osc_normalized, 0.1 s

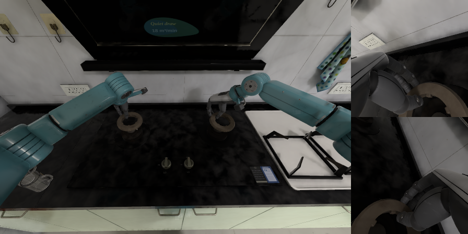R 625 -182 110, 1 0 -100, 71 71 1, 14, tips 15 31 124, 24 60 126, 6 60 125. L 626 245 110, 0 1 -100, -70 -71 0, 15, tips 16 -29 125, 25 -59 126, 6 -59 125. Base. Head 0 43. Camera 172 0 517, 73 0 -68, 0 -100 0

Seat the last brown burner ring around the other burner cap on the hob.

[-0.003, 0.004, -0.034, 0.009, 0.005, 0.000, 1.00, 0.000, 0.000, 0.000, 0.000, 0.000, 0.000, 0.000, 0.000, 0.000, -0.008, 0.003, -0.034, 0.002, -0.009, 0.000, 1.00, 0.000, 0.000, 0.000, 0.000, 0.000, 0.000, 0.000, 0.000, 0.000, 0.000, 0.000, 0.000, 0.000, 0.000]
